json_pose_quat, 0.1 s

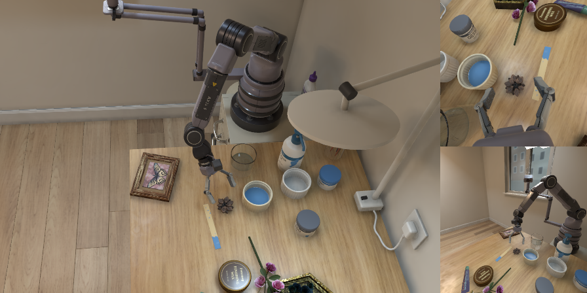R 478 -209 66, 51 40 -76, 62 -79 0, 74. Camera 1204 -399 1232, -60 14 -79, 12 99 8
{"arm": {"position": [0.478, -0.209, 0.066], "rotation": [0.111, -0.887, -0.306, -0.326], "gripper": 0.074}}

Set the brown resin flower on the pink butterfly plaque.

{"arm": {"position": [0.481, -0.205, 0.051], "rotation": [0.131, -0.867, -0.360, -0.319]}}
